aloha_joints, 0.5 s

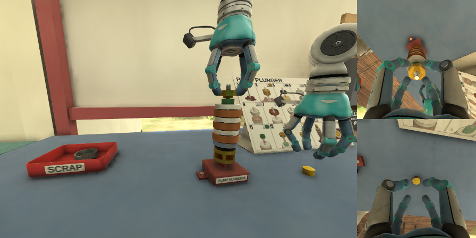R joints 92 65 -85 102 -81 80 -15, 480 -257 63, 0 1 -100, -34 -94 -1, 38, tips 0 -26 123, 26 0 123, 0 26 123, -26 0 123. L joints 126 20 -94 69 -54 83 104, 449 -54 195, 1 1 -100, 82 57 1, 42, tips 0 28 123, 28 0 123, 0 -28 123, -28 0 123. Torso joints 332. Base. Head 8 10. Camera 170 13 179, 98 14 -17, 14 -99 0
[2.195, 0.348, -1.634, 1.204, -0.945, 1.455, 1.811, 0.33, 0.000, 0.028, 0.123, 0.028, 0.000, 0.123, 0.000, -0.028, 0.123, -0.028, 0.000, 0.123, 1.609, 1.135, -1.475, 1.789, -1.410, 1.390, -0.259, 0.30, 0.000, -0.026, 0.123, 0.026, 0.000, 0.123, 0.000, 0.026, 0.123, -0.026, 0.000, 0.123, 0.332, 0.000, 0.000, 0.000, 0.140, 0.167]

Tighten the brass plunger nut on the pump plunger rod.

[2.255, 0.338, -1.735, 1.199, -0.845, 1.403, 2.461, 0.23, 0.000, 0.021, 0.123, 0.021, 0.000, 0.123, 0.000, -0.021, 0.123, -0.021, 0.000, 0.123, 1.610, 1.135, -1.476, 1.792, -1.414, 1.389, -0.255, 0.30, 0.000, -0.026, 0.123, 0.026, 0.000, 0.123, 0.000, 0.025, 0.123, -0.026, 0.000, 0.123, 0.332, 0.000, 0.000, 0.000, 0.140, 0.167]
